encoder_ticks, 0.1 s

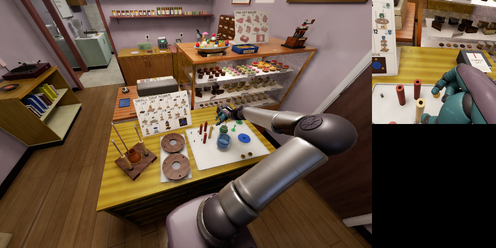R joints 79 44 52 96 2 22 -14, 547 -262 194, 18 42 -89, 91 -41 0, 22, tips 15 21 124, 15 73 125, 6 44 74, -10 40 66, -21 39 60. Torso joints 704. Base. Camera 20 127 774, 68 -22 -70, -30 -95 0
2947,2550,2639,3145,2068,2300,1890,22,15,21,124,15,73,125,6,44,74,-10,40,66,-21,39,60,704,0,0,2048

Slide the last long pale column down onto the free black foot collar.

2912,2563,2593,3153,2079,2230,1930,22,14,21,124,15,73,125,6,43,74,-10,40,66,-21,39,60,704,0,0,2048
